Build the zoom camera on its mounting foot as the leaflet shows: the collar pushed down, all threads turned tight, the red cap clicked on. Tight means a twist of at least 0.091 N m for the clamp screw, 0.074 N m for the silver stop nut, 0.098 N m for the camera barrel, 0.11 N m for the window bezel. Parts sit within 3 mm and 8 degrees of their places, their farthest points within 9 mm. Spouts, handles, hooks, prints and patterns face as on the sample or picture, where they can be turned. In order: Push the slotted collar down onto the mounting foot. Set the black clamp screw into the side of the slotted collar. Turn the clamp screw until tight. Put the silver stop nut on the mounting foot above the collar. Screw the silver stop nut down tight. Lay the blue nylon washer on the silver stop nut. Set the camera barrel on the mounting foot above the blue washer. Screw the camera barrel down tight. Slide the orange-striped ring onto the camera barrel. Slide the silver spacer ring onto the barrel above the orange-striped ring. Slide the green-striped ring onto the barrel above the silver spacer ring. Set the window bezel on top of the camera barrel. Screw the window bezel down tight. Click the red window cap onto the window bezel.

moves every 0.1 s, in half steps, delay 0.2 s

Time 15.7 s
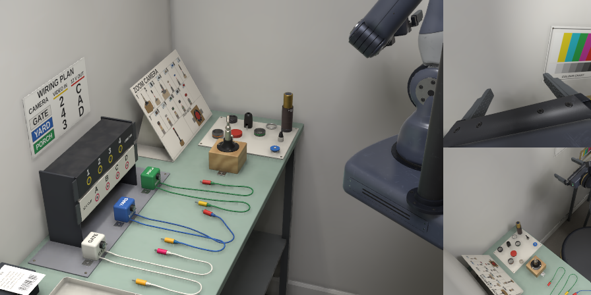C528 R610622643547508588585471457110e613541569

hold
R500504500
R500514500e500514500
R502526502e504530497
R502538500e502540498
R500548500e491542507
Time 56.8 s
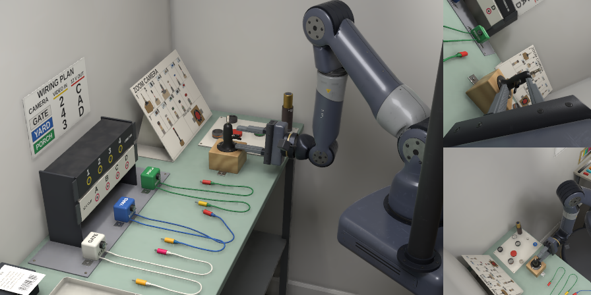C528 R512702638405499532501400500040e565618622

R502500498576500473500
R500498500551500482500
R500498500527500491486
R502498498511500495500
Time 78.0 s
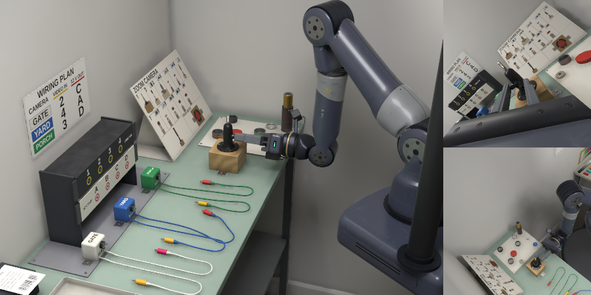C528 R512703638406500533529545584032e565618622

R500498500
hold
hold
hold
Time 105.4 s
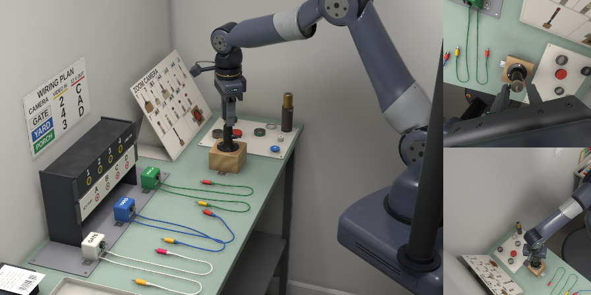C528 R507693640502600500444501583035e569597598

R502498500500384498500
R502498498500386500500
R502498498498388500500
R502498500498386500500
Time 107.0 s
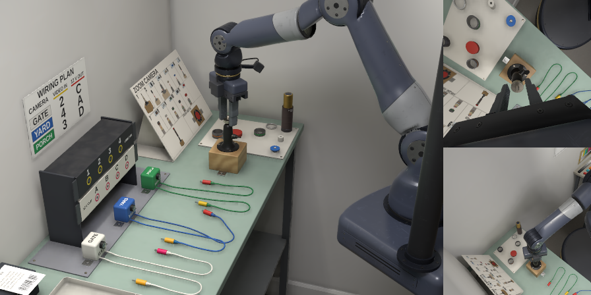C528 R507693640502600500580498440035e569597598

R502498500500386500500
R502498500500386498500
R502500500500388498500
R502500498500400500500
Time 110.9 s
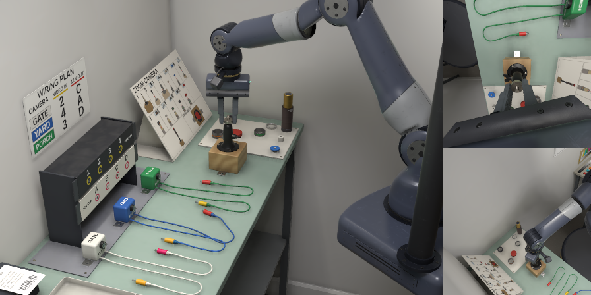C528 R507694640502600499403502526024e569597598

R502500500500600502500
R502500500502600502500
R502500500502600500500
R502500500502598500500
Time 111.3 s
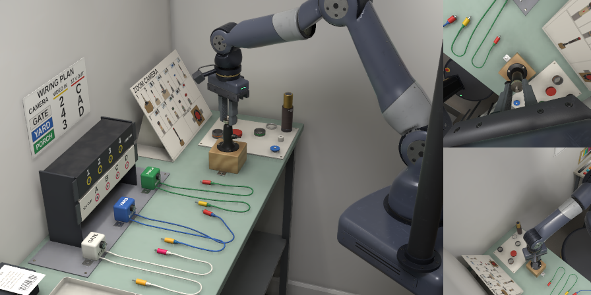C528 R507694640502600499448502585024e569597598

R502500500502594502500
R502500500502568502500
R502500500502538500500
R502500500500524500500
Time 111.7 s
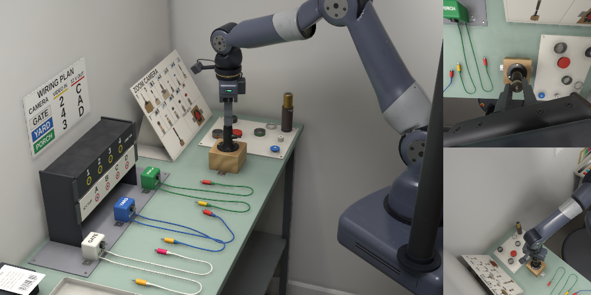C528 R507694640502600499510500599024e569597598

R502500500500524500500
R502500500502524500500
R502500500502522500500
R502500500500520500500
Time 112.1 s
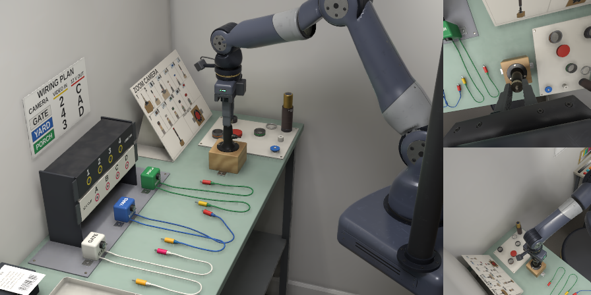C528 R507694640502600500529500596024e569597598

R502500500500518500500
hold
hold
R502500500500500500511
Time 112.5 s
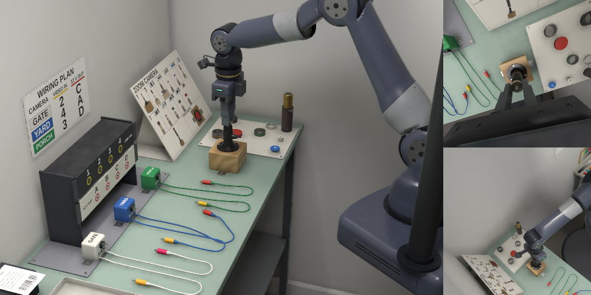C528 R507694640502600499540500591024e569597598

hold
R502498500
hold
R502498500500494500500
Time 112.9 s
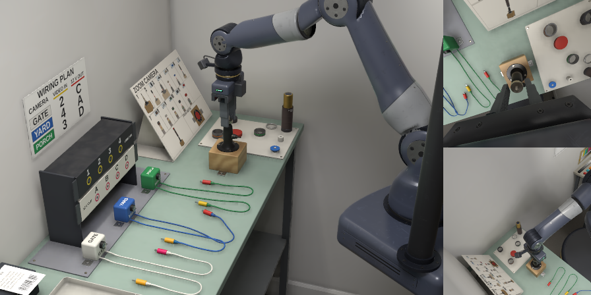C528 R507694640502600499541500591035e569597598

R502498500500464500500
R502498498500430500500
R502498498500404500500
R502498500500392500500
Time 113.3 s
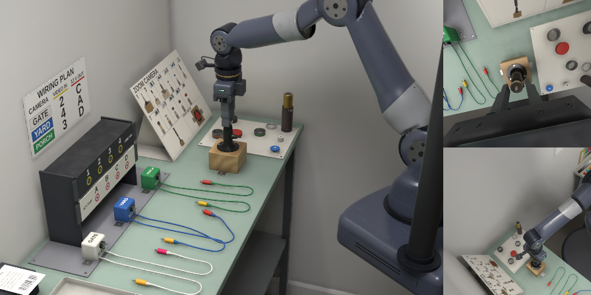C528 R507694640502600499514500599035e569597598

R502498500500388500500
R502498500500384500500
R502498498500386500500
R502498500500386500500
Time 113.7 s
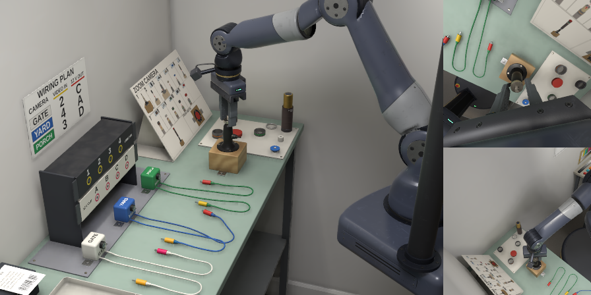C528 R507694640502600500435501576035e569597598

R502498500500386500500
R502498500500386500500
R502498498500386498500
R502498500500384498500
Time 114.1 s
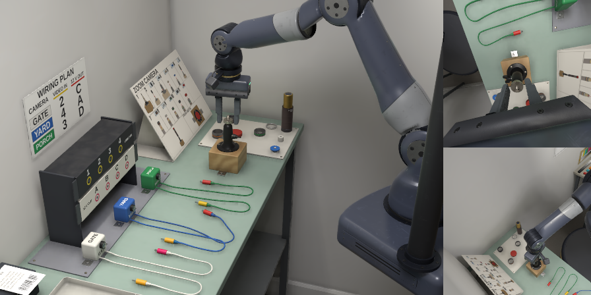C528 R507694640501600500400501501035e569597598

R502500500498384500500
R504500501498386500500
R502498498500386500500
R502498498500386500500
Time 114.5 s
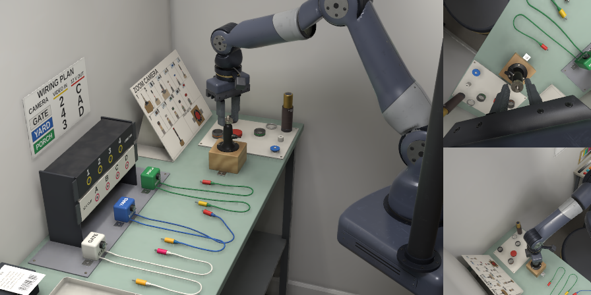C528 R507694640502600499435501424035e569597598

R502498500500384498500
R502498500500386498500
R502498498500386500500
R502500498500386500500
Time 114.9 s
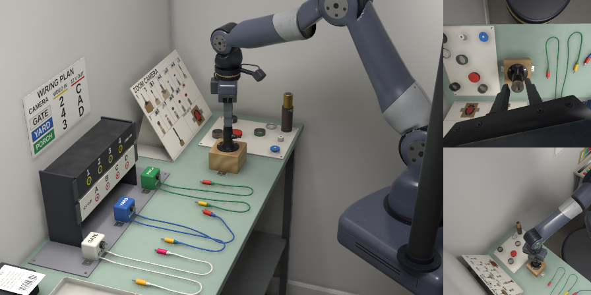C528 R507694640502600500516499401035e569597598

R502498500500386500500
R502498500500386500500
R502498500500386500500
R502498500500386500500
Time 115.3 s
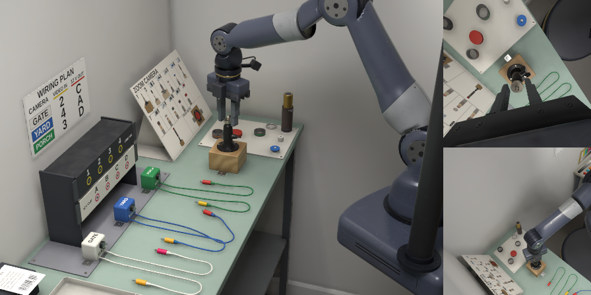C528 R507694640502600500586498449035e569597598

R502498500500386500500
R502498500500388500500
R502498498500400500500
R502500498500416498500
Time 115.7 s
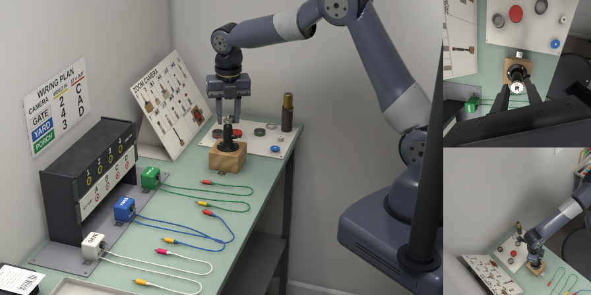C528 R507694640502600500595499532035e569597598

R502500500500444500500
R502498500500470500486
R504498501500488500500
R502498498
